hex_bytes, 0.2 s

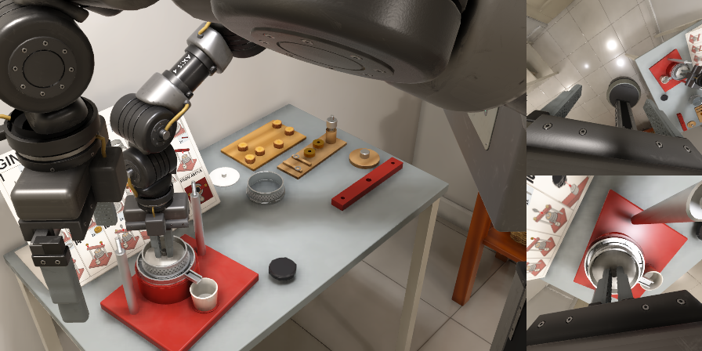R -208 800 815, 0 100 0, 100 0 6, 11. L -168 391 390, 0 100 0, 1 0 100, 110. Base. Camera 909, -2 61 79, 100 2 0

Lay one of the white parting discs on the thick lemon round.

7FE7FE835800800800F00800800800800800800000800800800
